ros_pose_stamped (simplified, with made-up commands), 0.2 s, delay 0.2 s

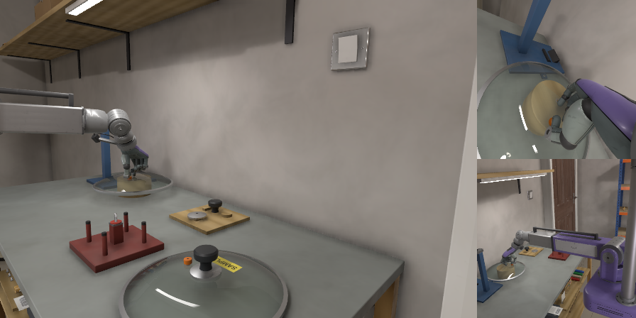R 761 10 65, -1 -1 -100, 71 70 -1, 8, tips 17 30 100, 17 69 106, 6 36 87, -8 32 78, -18 32 70. Base. Camera 382 -1052 309, 63 76 -15, 78 -63 2
pose: {position: {x: 0.7608, y: 0.0103, z: 0.0653}, orientation: {x: -0.386, y: -0.922, z: 0.007, w: 0.000}}
gripper: {position: 0.0077}
thumb: {thumb_x: 0.0166, thumb_y: 0.0296, thumb_z: 0.0996}
index: {index_x: 0.0173, index_y: 0.0687, index_z: 0.1056}
middle: {middle_x: 0.0063, middle_y: 0.0359, middle_z: 0.0865}
ring: {ring_x: -0.0082, ring_y: 0.0316, ring_z: 0.0778}
little: {little_x: -0.0182, little_y: 0.0324, little_z: 0.0702}
base: {forward: 0.0000, left: 0.0000, turn_left: 0.000}

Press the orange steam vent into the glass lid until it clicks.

pose: {position: {x: 0.7606, y: 0.0090, z: 0.0502}, orientation: {x: -0.385, y: -0.923, z: 0.000, w: 0.000}}
gripper: {position: 0.0156}
thumb: {thumb_x: 0.0188, thumb_y: 0.0211, thumb_z: 0.1111}
index: {index_x: 0.0172, index_y: 0.0684, index_z: 0.1056}
middle: {middle_x: 0.0057, middle_y: 0.0358, middle_z: 0.0868}
ring: {ring_x: -0.0082, ring_y: 0.0315, ring_z: 0.0774}
little: {little_x: -0.0178, little_y: 0.0328, little_z: 0.0703}
base: {forward: 0.0001, left: 0.0001, turn_left: 0.000}
